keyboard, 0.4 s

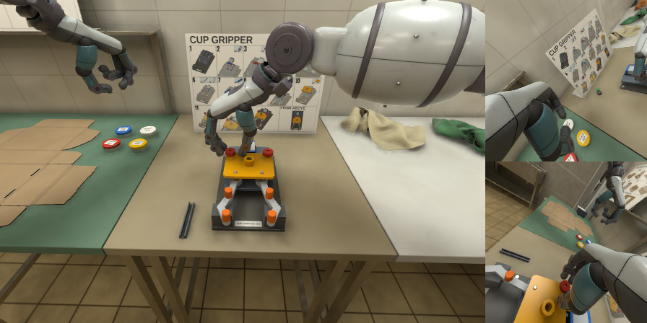R -27 300 457, 0 100 1, -96 0 27, 32, tips 21 32 153, 34 84 154, 9 84 155. L -322 197 565, 0 100 0, -52 0 -85, 8, tips 24 -38 133, 26 -78 136, 8 -54 93. Base. Camera 391, 0 60 80, 100 0 0

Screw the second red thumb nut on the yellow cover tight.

R> w1 q37 L> x1
